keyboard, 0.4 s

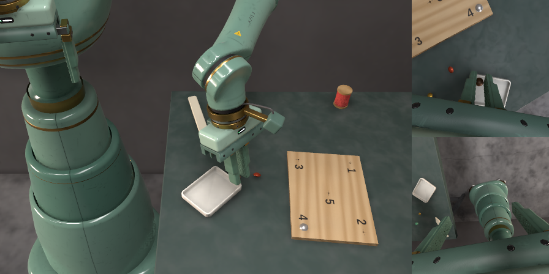R -256 384 508, 0 100 0, -99 0 -16, 110. L 62 603 506, 18 97 -18, -72 0 -70, 15. Camera 671, 0 71 71, 100 0 0

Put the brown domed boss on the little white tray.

L> a39 f21 s1 i3 q3 j3 x5
